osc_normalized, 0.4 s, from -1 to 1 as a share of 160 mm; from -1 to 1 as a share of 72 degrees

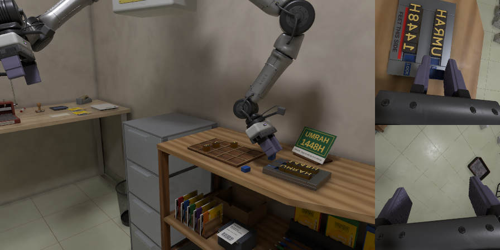R 518 -32 1203, 0 35 -94, 72 65 24, 94. L 15 514 942, 15 67 -73, 97 -22 0, 25. Camera 889 738 1260, -81 -53 -26, -55 84 0

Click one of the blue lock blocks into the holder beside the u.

[0.000, 0.000, 0.000, 0.000, 0.000, 0.000, -1.00, 0.009, 0.086, -0.049, 0.000, 0.000, 0.003, 1.00]
